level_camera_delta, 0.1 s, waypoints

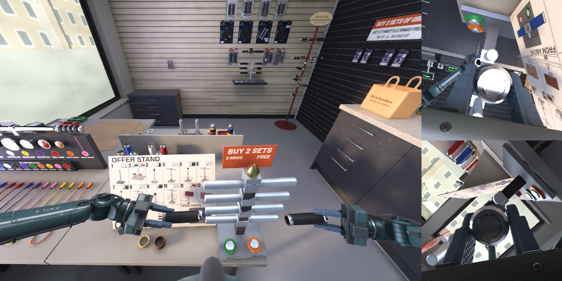R 374 501 258, -93 21 31, 3 86 -51, 36. L -142 488 252, 92 40 4, -5 0 100, 36. Base. Head 1 34. Camera 624, 0 56 83, 100 0 0

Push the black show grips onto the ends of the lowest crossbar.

R493521517501500499465 L502534506500500500464 B500500500 E498500
